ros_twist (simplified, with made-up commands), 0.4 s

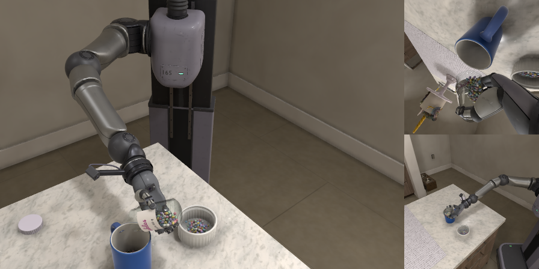R 752 66 158, 81 45 38, 20 40 -90, 40, tips 14 13 104, 18 63 105, 3 66 106, -10 66 102. Camera 1256 171 704, -82 -5 -57, -9 99 4

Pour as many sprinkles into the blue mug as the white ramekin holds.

twist: {linear: {x: 0.001, y: -0.001, z: -0.017}, angular: {x: 0.06, y: 0.61, z: 0.30}}
gripper: {position: 0.025}
thumb: {thumb_x: 0.000, thumb_y: 0.000, thumb_z: 0.000}
index: {index_x: 0.000, index_y: 0.000, index_z: 0.000}
middle: {middle_x: 0.000, middle_y: 0.000, middle_z: 0.000}
ring: {ring_x: 0.000, ring_y: 0.000, ring_z: 0.000}
